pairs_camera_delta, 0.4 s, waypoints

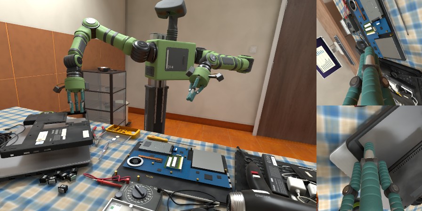R -368 22 804, 13 99 -10, 39 -14 -91, 31. L 131 -31 723, -45 76 -47, 11 57 82, 2. Camera 340, 6 -96 -27

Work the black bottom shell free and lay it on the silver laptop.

R: position x=-11 y=+14 z=+8 rotation rx=-0.4 ry=+0.4 rz=+0.3 grip=-31 | L: position x=+0 y=+0 z=+0 grip=-2
